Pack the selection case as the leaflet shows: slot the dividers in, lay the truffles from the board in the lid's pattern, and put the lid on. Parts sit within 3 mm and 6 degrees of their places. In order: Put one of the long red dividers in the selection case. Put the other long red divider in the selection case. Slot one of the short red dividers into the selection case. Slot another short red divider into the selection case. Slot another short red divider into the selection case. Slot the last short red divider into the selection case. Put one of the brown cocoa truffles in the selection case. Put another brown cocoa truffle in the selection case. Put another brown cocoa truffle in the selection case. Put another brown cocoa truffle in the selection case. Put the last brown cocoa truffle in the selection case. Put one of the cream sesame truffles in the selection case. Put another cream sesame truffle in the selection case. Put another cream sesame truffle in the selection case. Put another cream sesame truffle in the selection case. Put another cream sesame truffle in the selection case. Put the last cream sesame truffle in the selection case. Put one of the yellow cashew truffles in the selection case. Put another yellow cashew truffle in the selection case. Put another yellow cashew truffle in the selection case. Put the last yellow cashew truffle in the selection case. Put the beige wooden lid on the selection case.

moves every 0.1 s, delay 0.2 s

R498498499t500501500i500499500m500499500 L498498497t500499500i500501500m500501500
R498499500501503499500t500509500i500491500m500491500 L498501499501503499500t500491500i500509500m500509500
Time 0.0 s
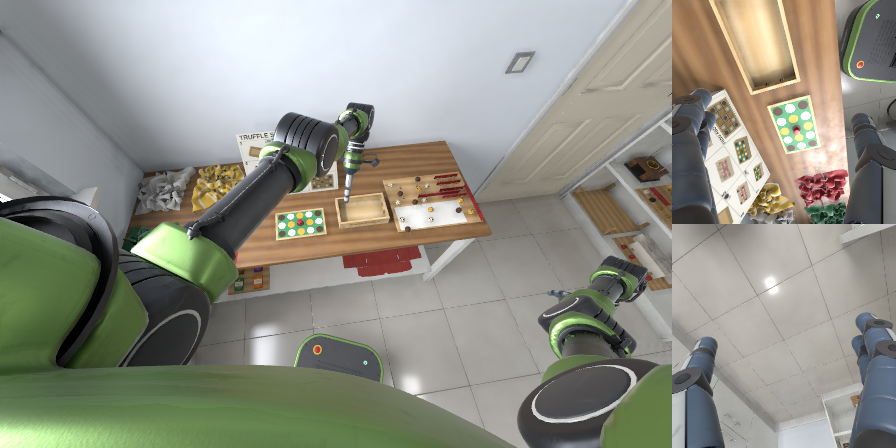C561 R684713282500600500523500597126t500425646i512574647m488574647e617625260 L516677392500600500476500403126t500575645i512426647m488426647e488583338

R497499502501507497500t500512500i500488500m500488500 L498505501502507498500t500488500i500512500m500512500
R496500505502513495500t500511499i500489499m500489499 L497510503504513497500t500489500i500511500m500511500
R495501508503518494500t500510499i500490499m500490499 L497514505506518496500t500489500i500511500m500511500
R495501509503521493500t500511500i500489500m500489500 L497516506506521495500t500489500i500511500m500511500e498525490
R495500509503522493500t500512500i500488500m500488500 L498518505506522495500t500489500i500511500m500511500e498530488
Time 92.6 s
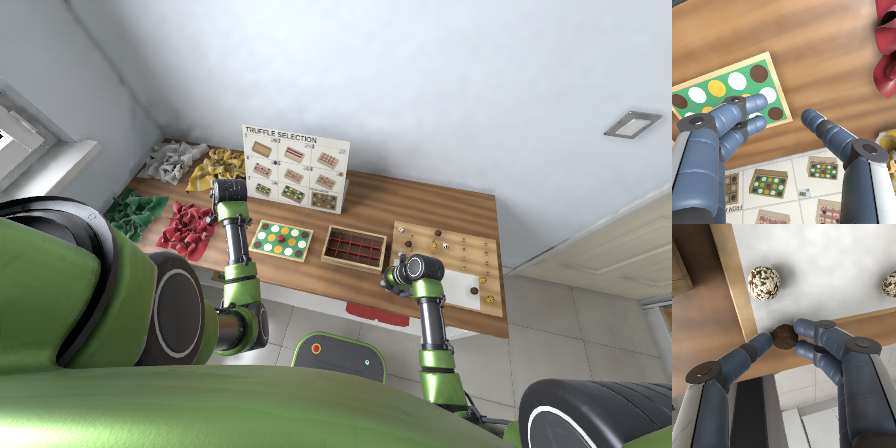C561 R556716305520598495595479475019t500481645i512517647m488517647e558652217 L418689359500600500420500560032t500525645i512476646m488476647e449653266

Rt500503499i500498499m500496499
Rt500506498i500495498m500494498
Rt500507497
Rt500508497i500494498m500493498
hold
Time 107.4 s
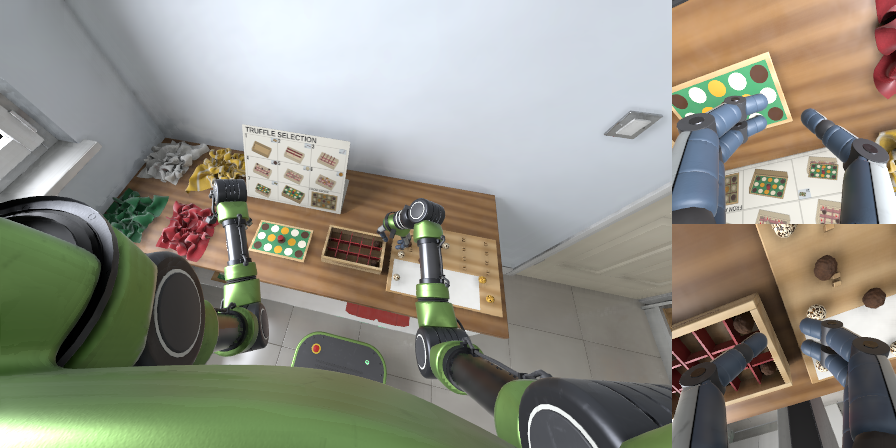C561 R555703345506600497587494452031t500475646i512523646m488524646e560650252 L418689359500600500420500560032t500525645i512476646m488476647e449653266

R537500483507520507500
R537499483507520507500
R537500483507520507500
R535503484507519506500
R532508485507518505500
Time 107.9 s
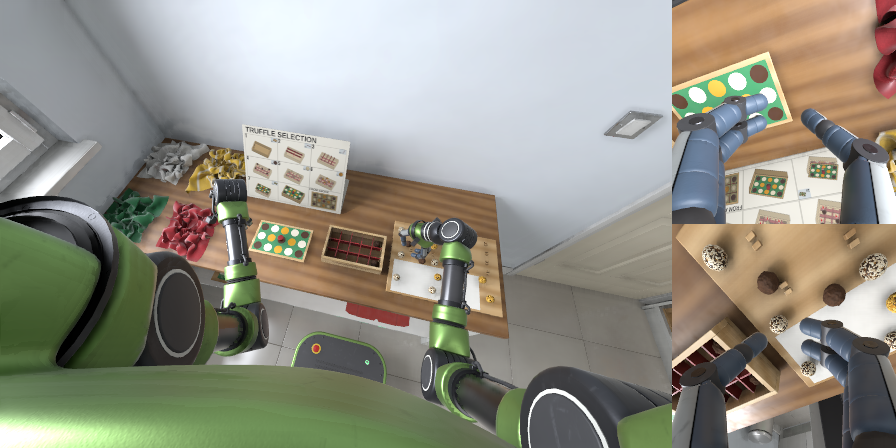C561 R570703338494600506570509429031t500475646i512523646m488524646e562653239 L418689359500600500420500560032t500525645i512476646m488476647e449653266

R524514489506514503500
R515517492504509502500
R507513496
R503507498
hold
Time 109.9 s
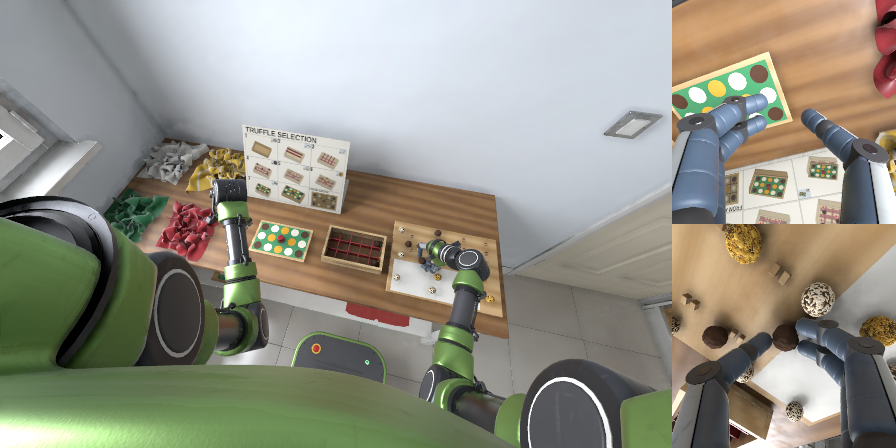C561 R584717333489598518549521415022t500480646i512519646m488519646e560653232 L418689359500600500420500560032t500525645i512476646m488476647e449653266

Ri500495500m500501500
Rt500503499i500499500m500498499
Rt500507498i500498499m500495499
Rt500509497i500498498m500494498
Ri500497498
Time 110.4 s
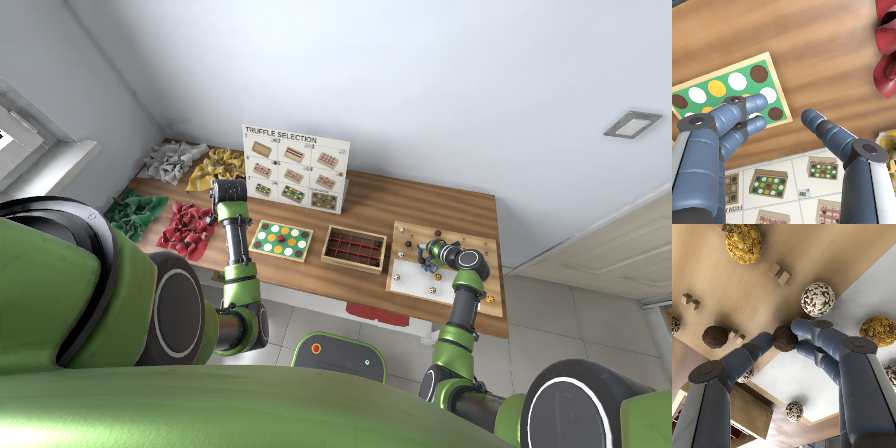C561 R584716333489598518549521415018t500482646i512516647m488519647e560653232 L418689359500600500420500560032t500525645i512476646m488476647e449653266

Rt500506498i500497499m500494498
Rm500493498
hold
Ri500497499
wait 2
R500491499
R499482499
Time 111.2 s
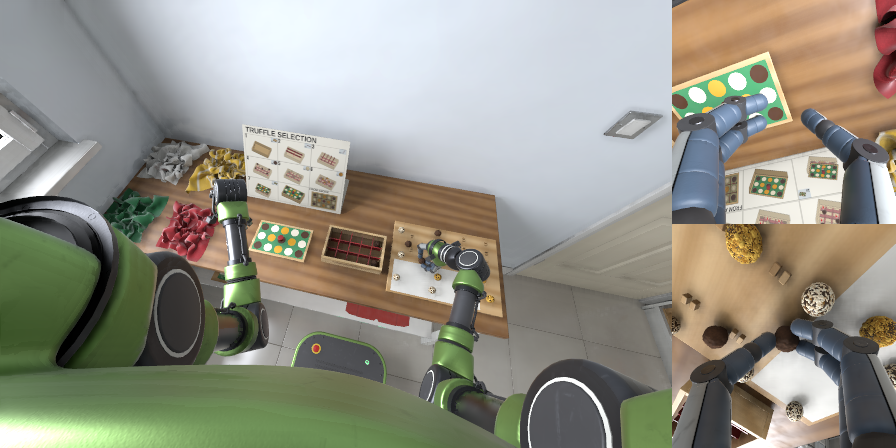C561 R584716333489598518549521415015t500484645i512515646m488518647e560653232 L418689359500600500420500560032t500525645i512476646m488476647e449653266

R494468499500497499500
R487460500500493499500
R476465501500487500500m500493498
R467478502499482500500t500506498
R460490503499479500500i500497500m500492498
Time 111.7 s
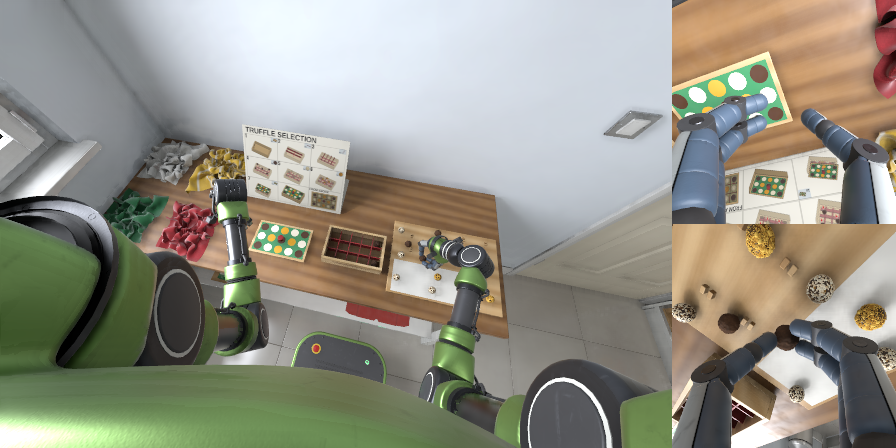C561 R582708333489598518552521417014t500485645i512514645m488518647e559653231 L418689359500600500420500560032t500525645i512476646m488476647e449653266

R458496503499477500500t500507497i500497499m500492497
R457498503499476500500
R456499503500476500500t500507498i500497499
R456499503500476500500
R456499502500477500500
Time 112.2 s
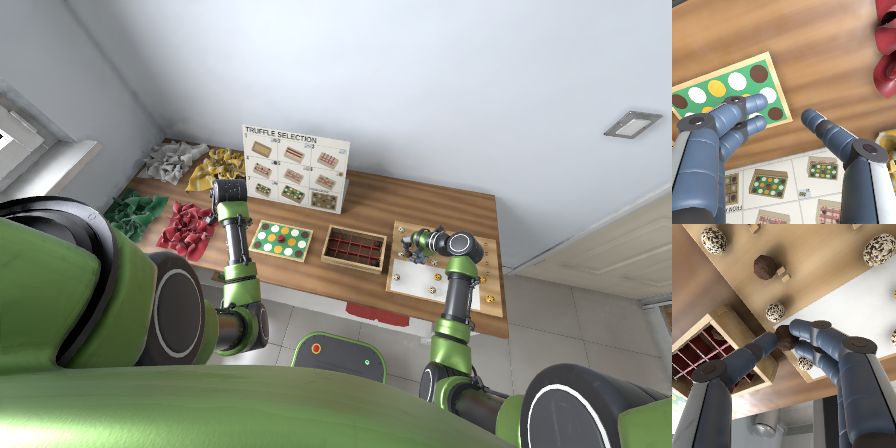C561 R566703334486598513574519435013t500486645i512513646m488517647e560653234 L418689359500600500420500560032t500525645i512476646m488476647e449653266

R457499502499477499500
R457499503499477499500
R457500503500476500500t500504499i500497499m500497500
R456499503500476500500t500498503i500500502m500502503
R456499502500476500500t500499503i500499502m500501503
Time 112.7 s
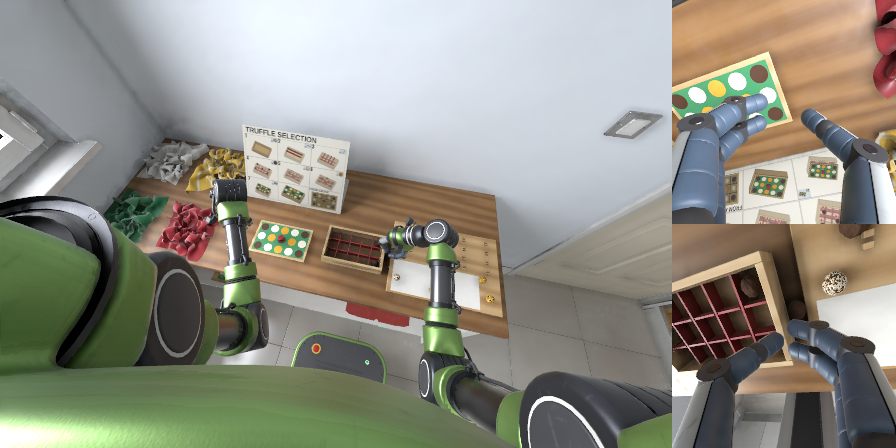C561 R548702336484599506592517464002t500492643i512511645m488510644e560652240 L418689359500600500420500560032t500525645i512476646m488476647e449653266

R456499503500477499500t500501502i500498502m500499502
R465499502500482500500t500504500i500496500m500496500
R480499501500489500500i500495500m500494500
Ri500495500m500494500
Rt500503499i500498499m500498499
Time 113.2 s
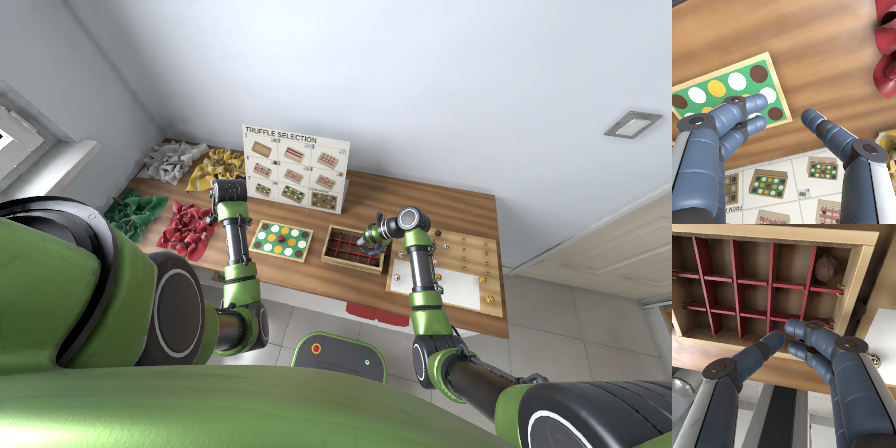C561 R530702337484599501599516496000t500493646i512509647m488510647e558651250 L418689359500600500420500560032t500525645i512476646m488476647e449653266

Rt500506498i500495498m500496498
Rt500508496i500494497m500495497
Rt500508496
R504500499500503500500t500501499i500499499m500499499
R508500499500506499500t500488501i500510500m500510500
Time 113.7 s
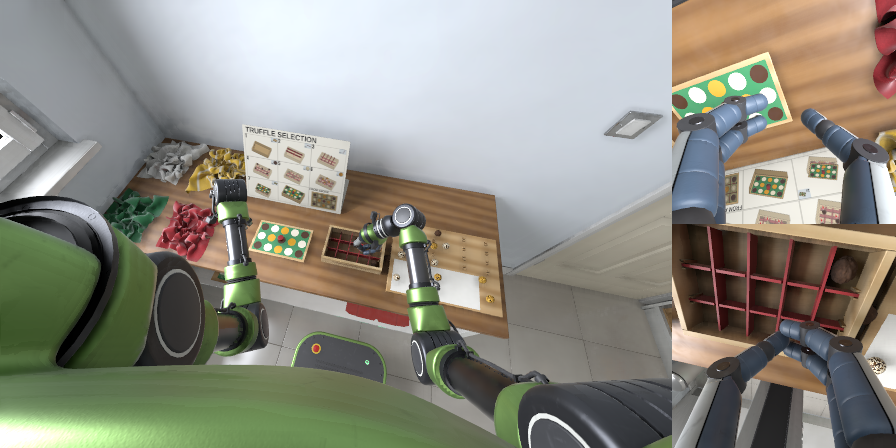C561 R528702338484599500599516500000t500497645i512505646m488505646e558651251 L418689359500600500420500560032t500525645i512476646m488476647e449653266

R515500498500512499500t500480501i500515500m500515500
R521500498500517498500t500481501i500517501m500517501
R526500498500521498500
R529500498500523498500
R530500498500524498500t500498500
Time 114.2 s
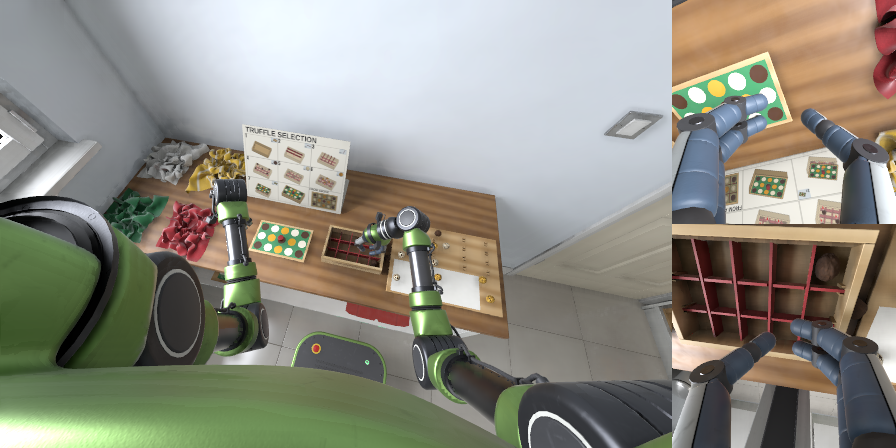C561 R532703337485599502598515489020t500481645i512517646m488518646e559651248 L418689359500600500420500560032t500525645i512476646m488476647e449653266

R530500499499524498500
R530501499499525497500
R530500499499525497500
R531501498499525497500
R531500498499524498500
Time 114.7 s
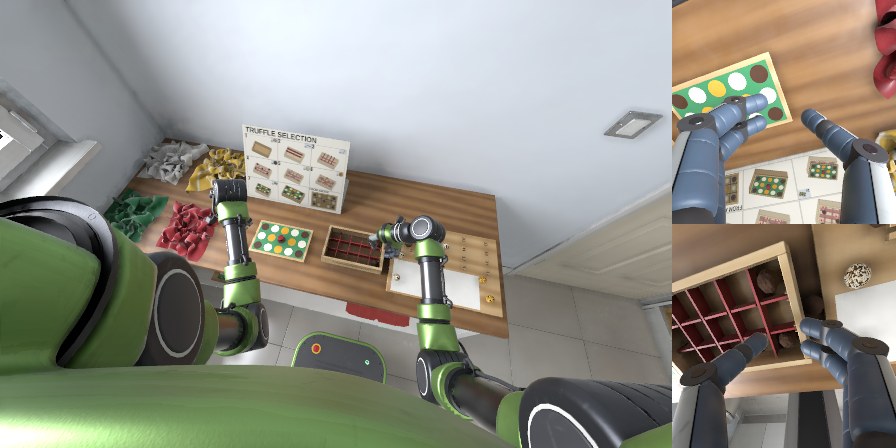C561 R544703338489599505589512456031t500475645i512523647m488523647e560652241 L418689359500600500420500560032t500525645i512476646m488476647e449653266

R530500498499524498500
R530500499499524498500
R530500499498524498500
R530500499498524498500
R530500499498525498500
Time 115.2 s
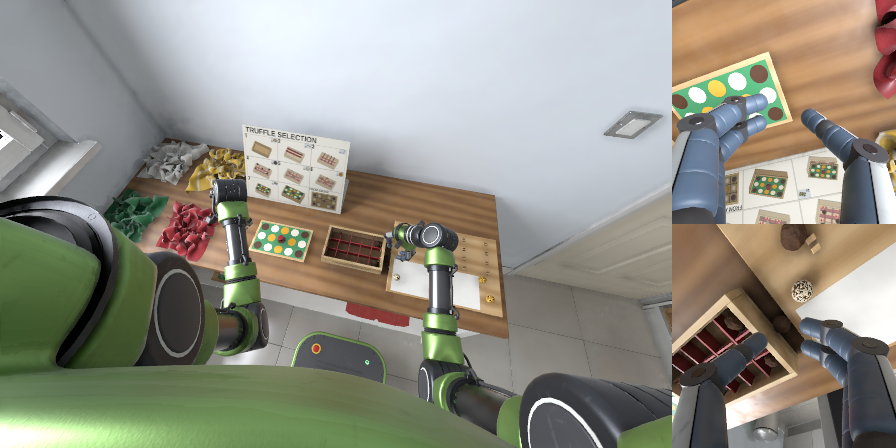C561 R557703337494600506568508427031t500475645i512523647m488524647e560653236 L418689359500600500420500560032t500525645i512476646m488476647e449653266

R530500499498525498500
R530501498498525499500
R530501498498524499500
R530500499498524499500
R530500499498524499500
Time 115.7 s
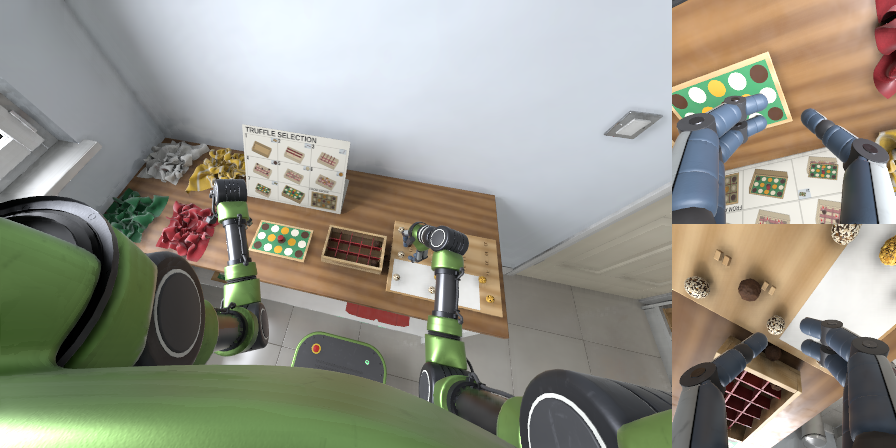C561 R570704337498600504538504408031t500475645i512523647m488524647e560653234 L418689359500600500420500560032t500525645i512476646m488476647e449653266

R529500500498524499500
R528500499498522499500
R523500499499519499500
R518500499499514499500
R511500499499509499500
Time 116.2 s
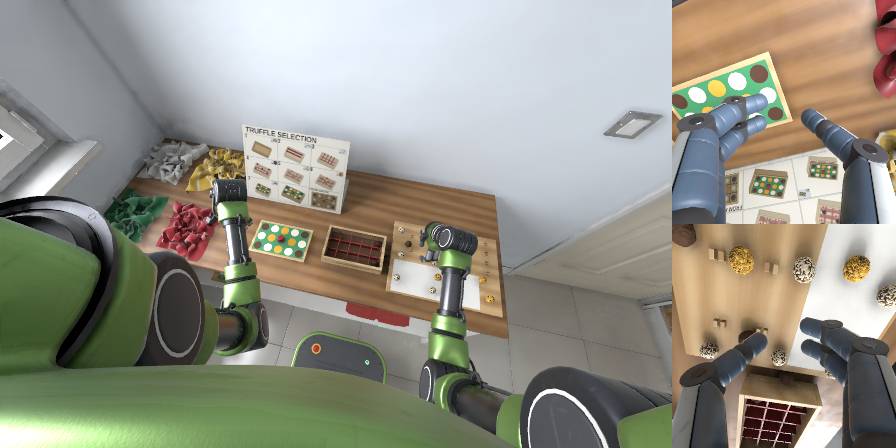C561 R582704337499600501504501400031t500475645i512523647m488524647e560653235 L418689359500600500420500560032t500525645i512476646m488476647e449653266

hold
hold
R500499499
hold
hold
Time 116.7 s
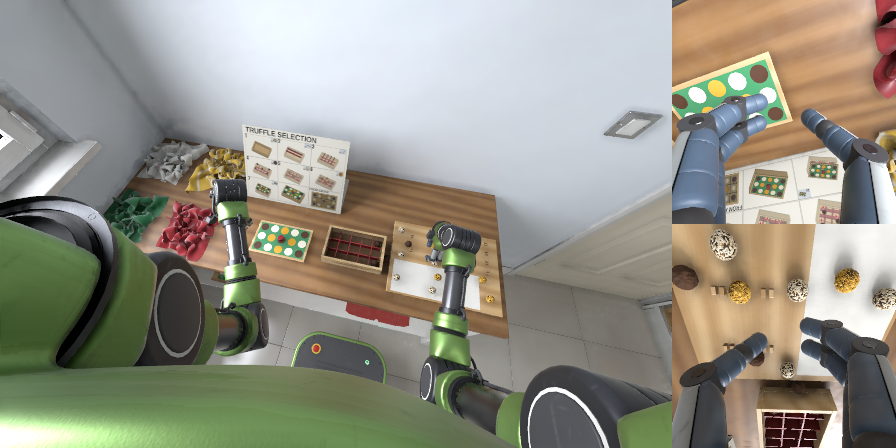C561 R587704337500600500491500400031t500475645i512523647m488524647e561653236 L418689359500600500420500560032t500525645i512476646m488476647e449653266

B498503500
B493511500
B485524500
B478536501
B473544501
B471547501
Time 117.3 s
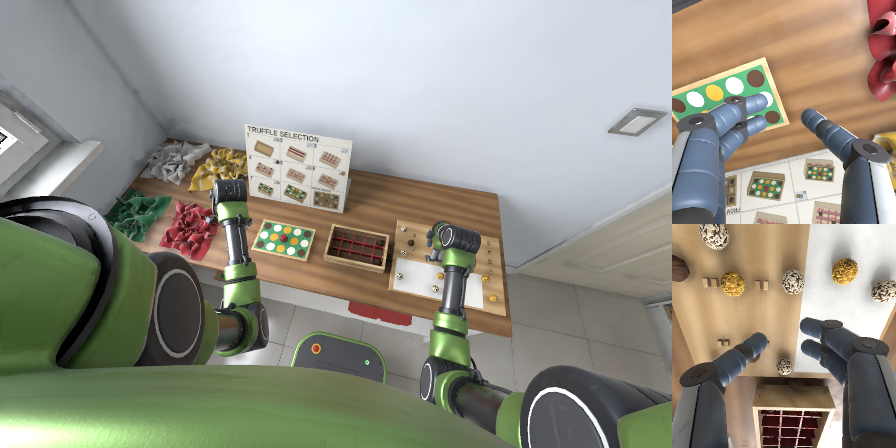C561 R585705336499600500491500400031t500475645i512523647m488524647e558653235 L416689358499600500420500560032t500525645i512476646m488476647e446652265

B471546501
B474540501
B481531501
B489519501
hold
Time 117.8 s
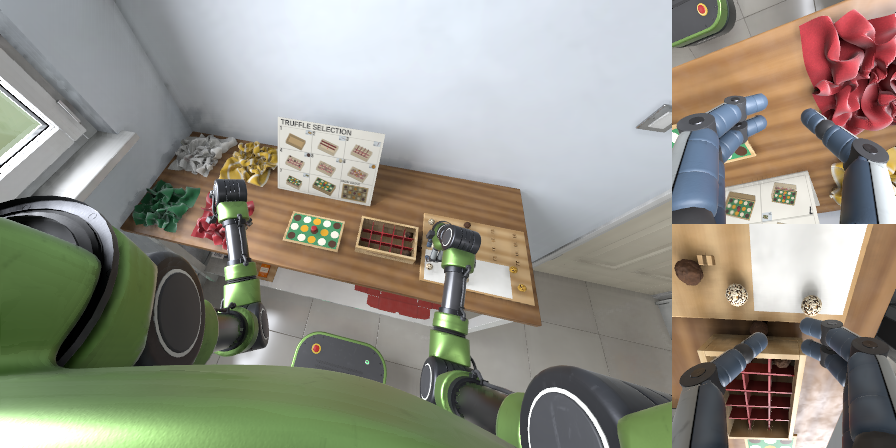C561 R588704337501600500491500400031t500475645i512523647m488524647e561653236 L419689359501600500420500560032t500525645i512476646m488476647e449653265

hold
hold
hold
hold
hold
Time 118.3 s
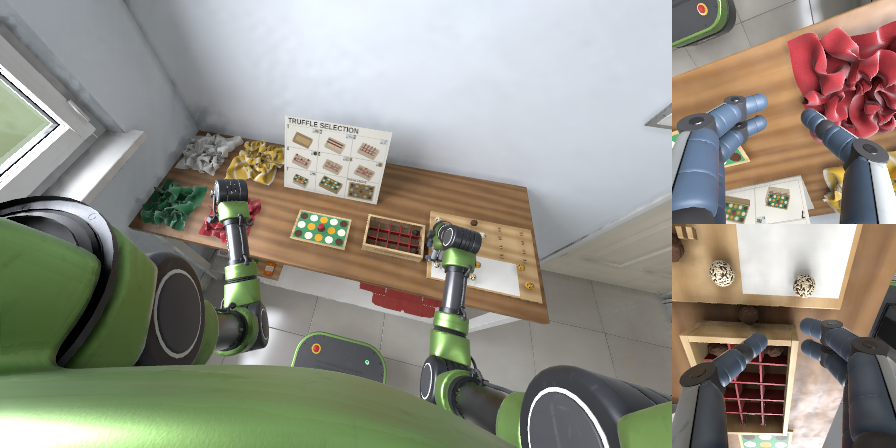C561 R587704337500600500491500400031t500475645i512523647m488524647e560653236 L418689359500600500420500560032t500525645i512476646m488476647e448653266

hold
hold
hold
hold
hold
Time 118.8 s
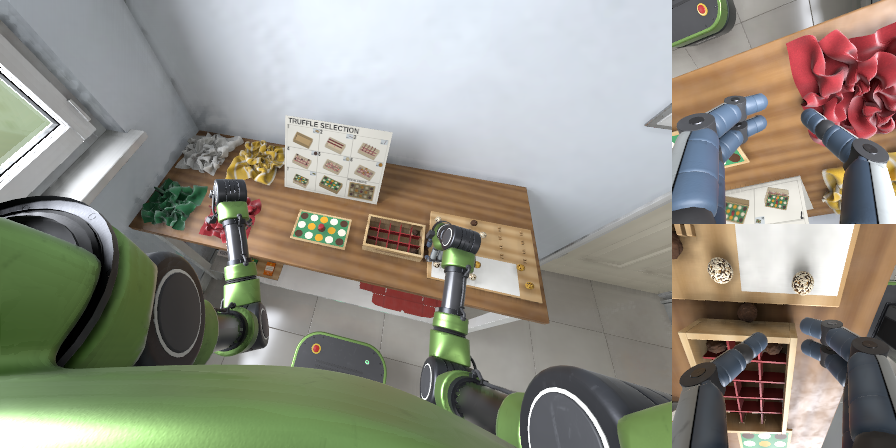C561 R587704337500600500491500400031t500475645i512523647m488524647e561653237 L418689359500600500420500560032t500525645i512476646m488476647e450653266

hold
R502498507
R505498516
R508503528
R509511533
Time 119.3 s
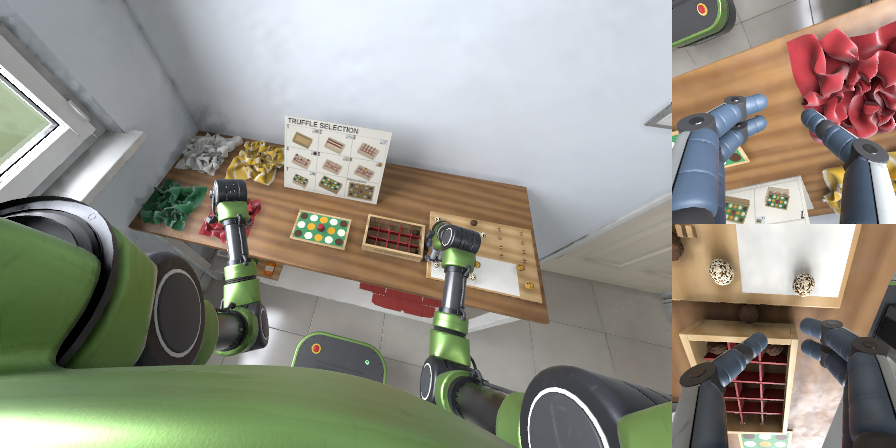C561 R587704337500600500491500400031t500475645i512523647m488524647e561653237 L418689359500600500420500560032t500525645i512476646m488476647e449653266

R508517527
R505520516
R502515506
hold
hold
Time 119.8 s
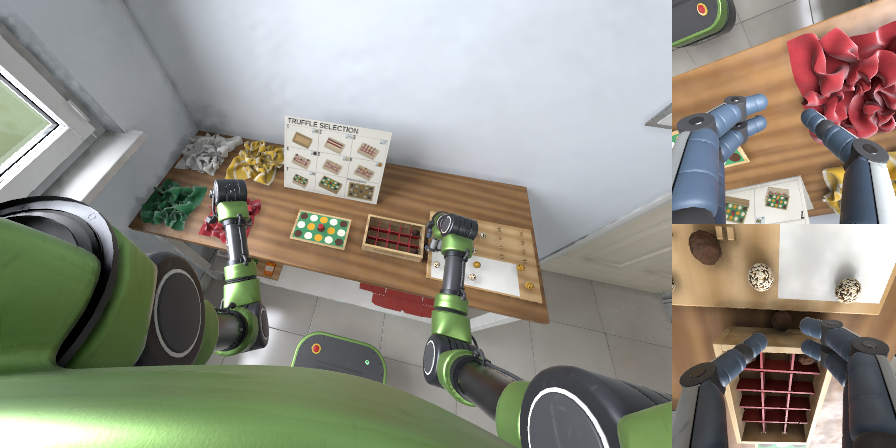C561 R590709348500600499491499400031t500475645i512523647m488524647e564651247 L418689359500600500420500560032t500525645i512476646m488476647e449653265

hold
hold
R500505499
R500511499
R500514499
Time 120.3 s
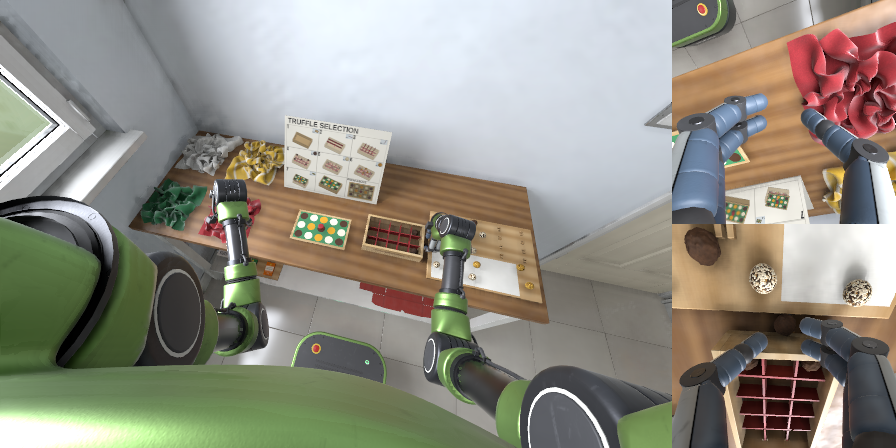C561 R590711349500600500491500400031t500475645i512523647m488524647e564651248 L418689359500600500420500560032t500525645i512476646m488476647e449653266

R500515499
R500514499
R500513499
R500509499
R500505499501501500500
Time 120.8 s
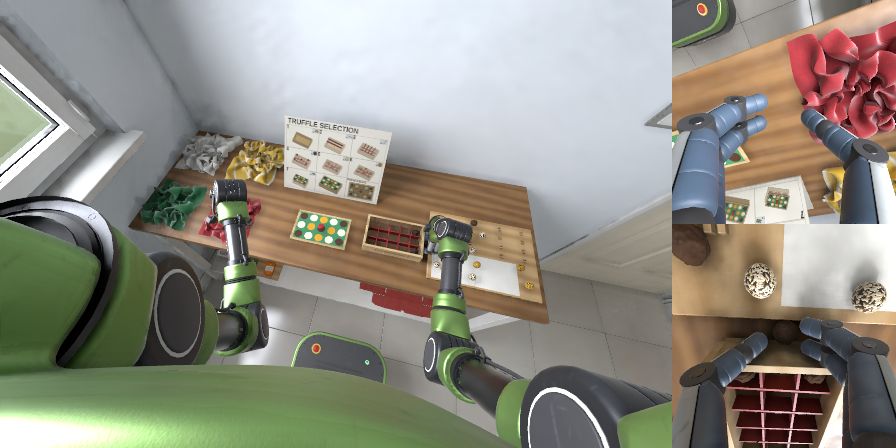C561 R590716349500600500491500400031t500475645i512523647m488524647e564651249 L418689359500600500420500560032t500525645i512476646m488476647e449653266

hold
Rt500504500i500496500m500496500
Rt500505500i500496500m500495500
Rt500505500i500496500m500495500
Rt500505500i500496500m500495500
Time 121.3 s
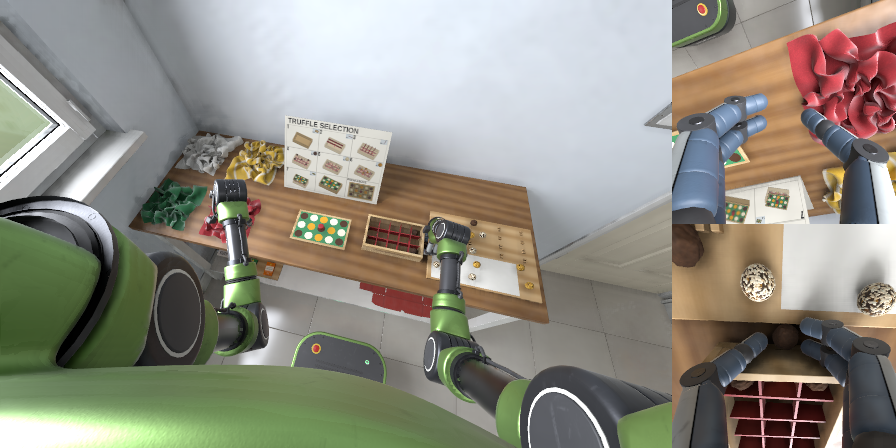C561 R590718349500600500490500400030t500476645i512523646m488523647e565651249 L418689359500600500420500560032t500525645i512476646m488476647e449653266

Rt500505500m500495500
Rt500505500i500496500m500495500
Rt500501499i500499500m500499499
Rt500503498i500498499m500496498
Rt500506497i500496499m500494497
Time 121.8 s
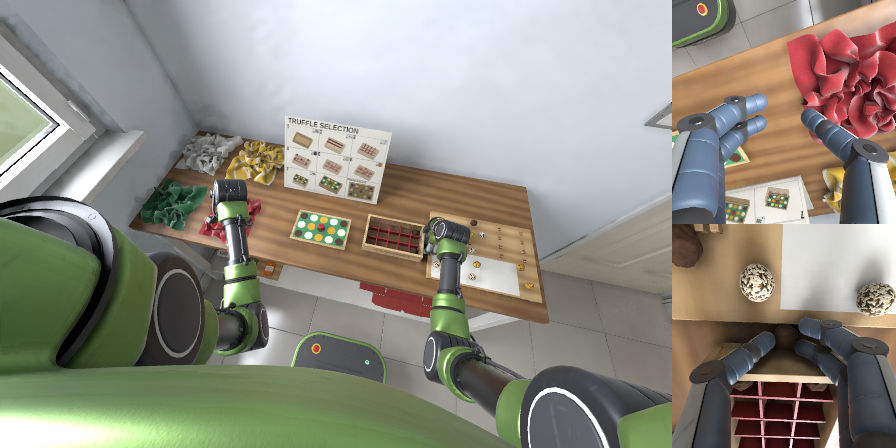C561 R590718349500600500490500401019t500483646i512522646m488517647e565651249 L418689359500600500420500560032t500525645i512476646m488476647e449653266

Rt500508497i500494499m500493498
Rt500507498
Ri500497500m500492498
Rm500491497
Rm500490497
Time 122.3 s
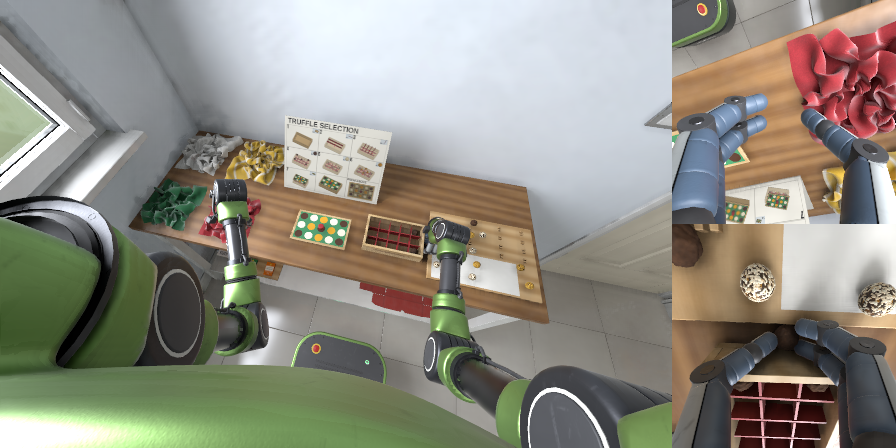C561 R590718349500600500490500401015t500486644i512518645m488517646e565651249 L418689359500600500420500560032t500525645i512476646m488476647e449653266

Rt500506498
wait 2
R500495498 L508500498502501499500
R500489498 L518500497503503498500
R500483499t500504499i500499500m500492498 L533501496506506495500
R500479499m500492497 L546501494508508493500
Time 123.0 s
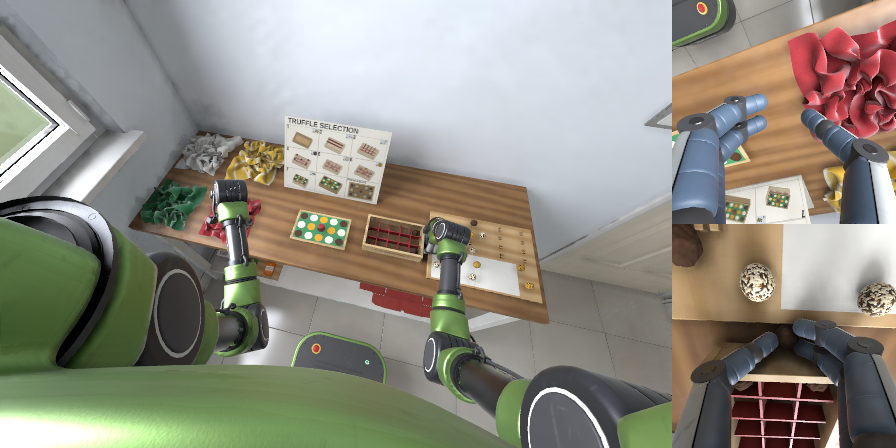C561 R590718349500600500490500400014t500486644i512517645m488517647e565651249 L419689359501600501420500560032t500525645i512476646m488476647e449653265

R500470499 L556502493510510492500
R499462499500500501500 L561502492510511491500
R495454500500498503500 L563503492510511490500
R488452500500496506500t500504499m500493498 L564503493510511489500
R477458501500493511500t500502500i500502501m500495499 L565503493510511488500
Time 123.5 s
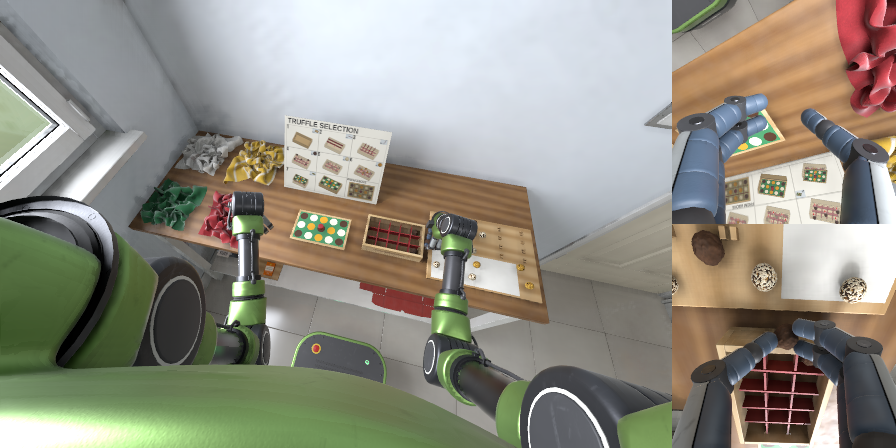C561 R590706349500600501490501400014t500485645i512516645m488516646e564651248 L440690357511599512429499570032t500525645i512476646m488476647e451653255

R467467502500491515500m500494498 L565503493509512488500
R461476502500489518500t500504499i500501500m500493498 L565502493509512488500
R458482503499489520500t500505498i500499500 L565502493509512487500
R457485503499488521500t500506497i500498499m500493497 L565503493509511487500
R456486503498488521500t500507497i500497499m500492497 L564503493508511487500
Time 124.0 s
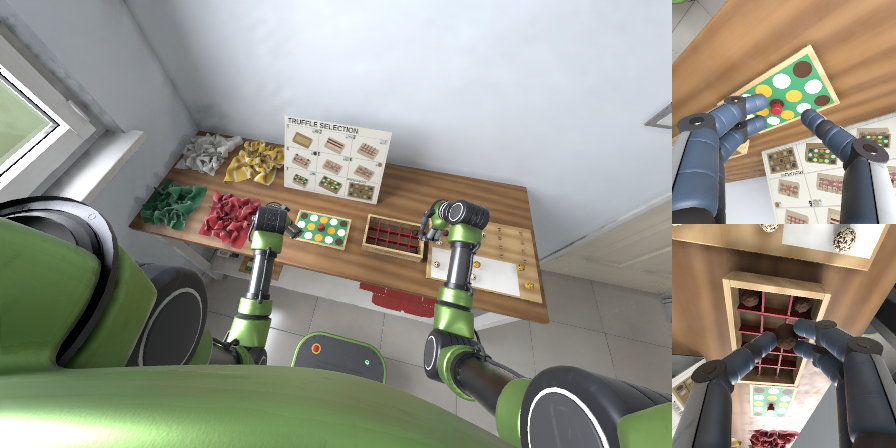C561 R578692350482598500501500400015t500485645i512517646m488516647e565651250 L468691355529593522441500581032t500525645i512476646m488476647e450653244

R456486503498488521500m500491497 L564503494507512487500
R456487503497488521500 L564503494507512486500
R457486504496488521500m500490497 L565504494507512486500
R456487503495488520500 L565504493506511486500
R456487504495488520500 L562503494506511486500
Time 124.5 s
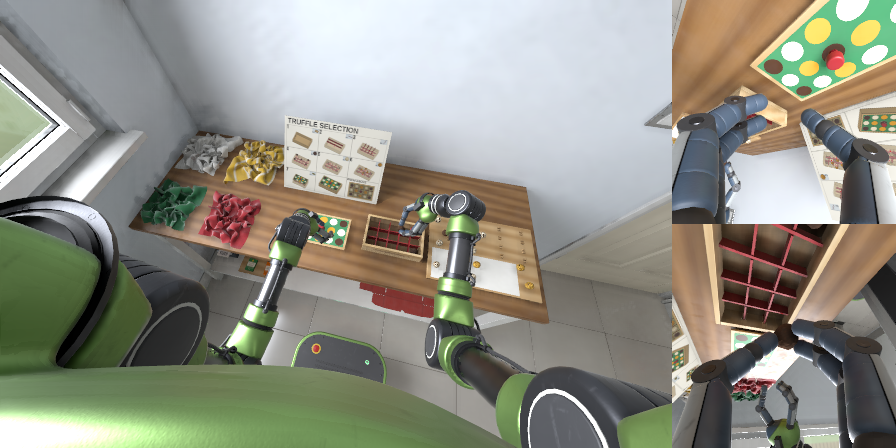C561 R559686351454589491519500402013t500486645i512516645m488516647e566649255 L495692352549584525455500589032t500525645i512476646m488476647e447652242

R456487504494488520500t500505499m500491497 L558503494505510487500
R458487504494489519500t500504499i500501500m500492497 L547502495504509489500
R461488503494490518500t500505499i500499500 L535501497503507492500
R468490502495492514500t500504498i500501500 L521501498
R476493501496494511500t500502499i500502501m500495498 L510500499501502497500
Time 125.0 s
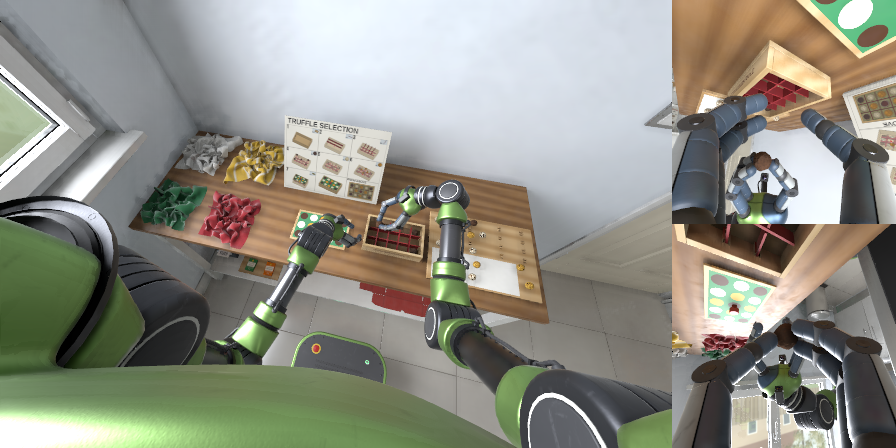C561 R540680353434571475535500406014t500485645i512516645m488516647e566646265 L519694350566572522468500595032t500525645i512476646m488476647e446653245

R486495501
R493497499499498503500
R498498499 L500499499
hold
hold
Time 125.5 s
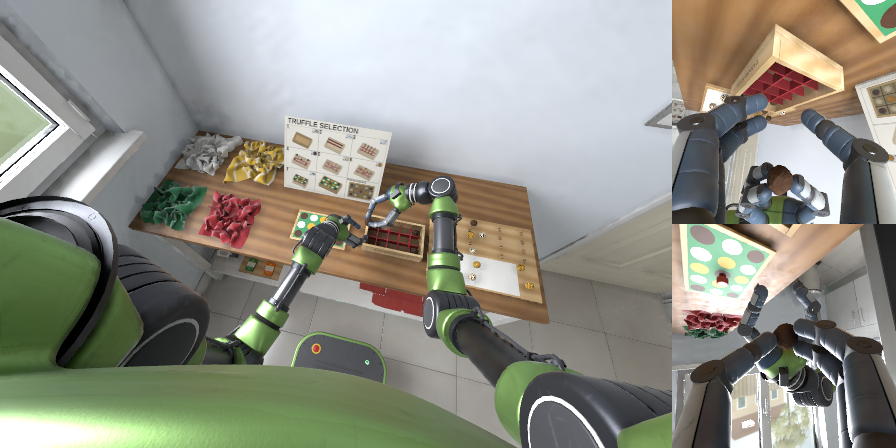C561 R532678354428562467542500409015t500484645i512517646m488516646e565643270 L523694350569569521471500596032t500525645i512476646m488476647e446653246

R500499499501500498500
R499499499502500495500
R498498498505500490500
R497497498507500486500
R497496498508500483500
R497497498508500482500
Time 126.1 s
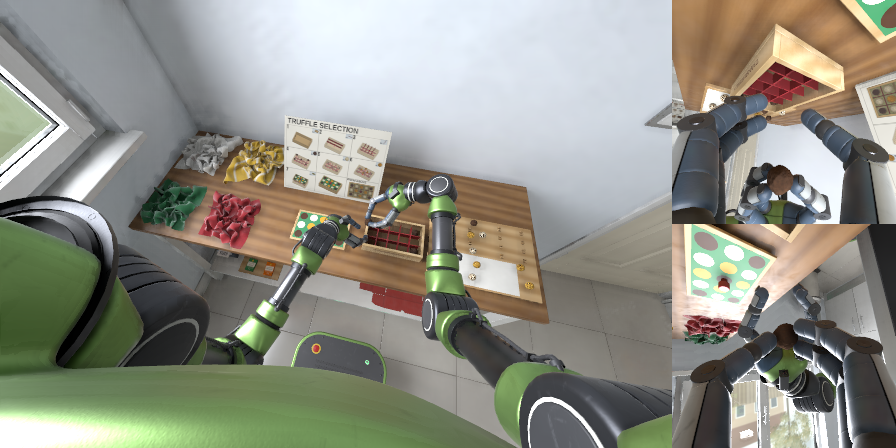C561 R532678353433568469542500409015t500484645i512517646m488516646e565644270 L523694350569569521471500596032t500525645i512476646m488476647e446653246

R498497498507500485500
R499498498505500489500
R499498498503500494500
hold
R500499499
